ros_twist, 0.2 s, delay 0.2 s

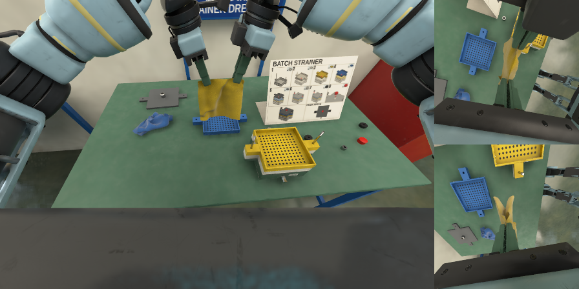R 533 -56 354, -4 25 -97, -98 -17 -1, 2. L 523 30 354, 4 -26 -97, -98 -18 0, 3. Base. Head 0 54. Camera 148 0 572, 58 0 -81, 0 -100 0

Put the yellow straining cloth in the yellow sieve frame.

right_twist: {linear: {x: 0.000, y: 0.000, z: 0.000}, angular: {x: 0.00, y: 0.00, z: 0.00}}
right_gripper: {position: 0.000}
left_twist: {linear: {x: 0.000, y: 0.000, z: 0.000}, angular: {x: 0.00, y: 0.00, z: 0.00}}
left_gripper: {position: 0.001}
cmd_vel: {linear: {x: 0.017, y: -0.153}, angular: {z: -0.07}}
head: {pan: 0.00, tilt: 0.00}
